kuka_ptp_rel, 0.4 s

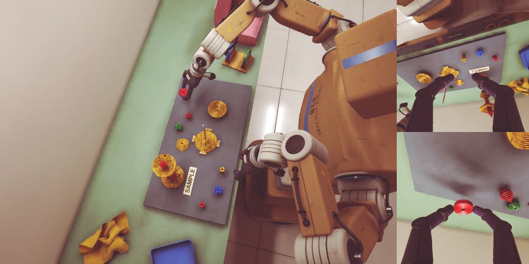R joints 117 15 -123 78 -53 7 57, 580 -179 904, 42 7 -90, -16 99 0, 35, tips 0 -25 146, 0 27 147. L joints 145 29 -100 126 -71 28 81, 345 160 1045, 28 -11 -95, 36 93 0, 34, tips 0 26 146, 0 -24 147. Torso joints 415. Base. Camera 393 382 1853, 11 -37 -92, -99 -9 -8

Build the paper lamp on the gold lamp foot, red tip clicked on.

R: PTP_REL {A1 7.88, A2 -3.94, A3 3.46, A4 4.44, A5 -1.86, A6 6.18, A7 0.22}
R: GRIP(19.7)
R: SET_thumb({thumb_x 0.0, thumb_y 1.9, thumb_z -0.6})
R: SET_index({index_x 0.0, index_y -3.2, index_z -1.1})
L: PTP_REL {A1 -0.16, A2 -0.02, A3 -0.08, A4 0.06, A5 0.07, A6 -0.19, A7 0.03}
L: GRIP(33.4)
SET_torso({t1 1.0})
